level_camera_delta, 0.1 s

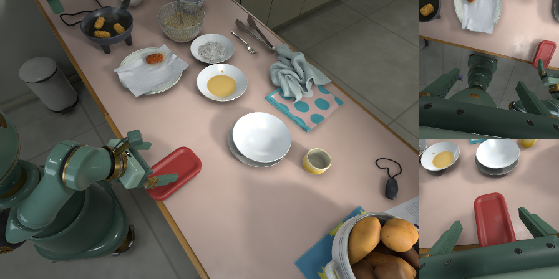R -124 547 258, 54 75 39, 64 -7 -76, 110. L -332 274 511, 0 100 0, 58 0 -81, 110. Camera 697, 0 86 51, 100 -1 0

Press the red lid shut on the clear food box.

R490477497505500489500 L500500500500500500500
